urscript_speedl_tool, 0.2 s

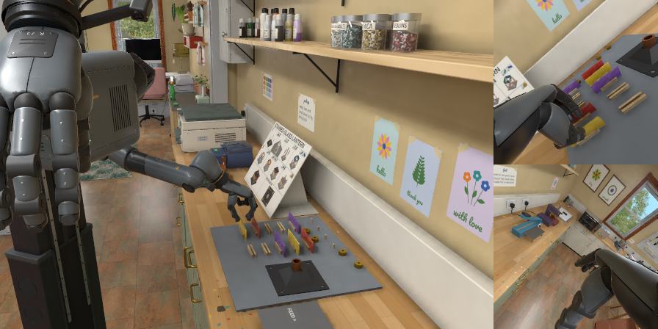R -161 130 333, -1 100 0, 19 1 -98, 96, tips 17 -13 122, 29 106 123, 6 107 125, -18 107 121. L -14 583 1176, 8 100 2, -97 8 -22, 20, tips 17 -29 123, 25 -64 124, 6 -65 125, -13 -40 66. Base. Camera 660, 0 32 95, 100 0 0

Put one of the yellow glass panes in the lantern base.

speedl(in_tool([0.000, 0.000, 0.000, 0.00, 0.00, 0.00]), a=5) # right
rq_move(0) # right
set_thumb([0.000, 0.000, 0.000]) # right
set_index([0.000, 0.000, 0.000]) # right
set_middle([0.000, 0.000, 0.000]) # right
set_ring([0.000, 0.000, 0.000]) # right
speedl(in_tool([-0.006, 0.006, 0.086, 0.00, 0.00, 0.00]), a=5) # left
rq_move(203) # left
set_thumb([0.000, 0.000, 0.000]) # left
set_index([0.000, 0.000, 0.000]) # left
set_middle([0.000, 0.000, 0.000]) # left
set_ring([0.000, 0.000, 0.000]) # left
set_base([0.000, 0.000, 0.00])
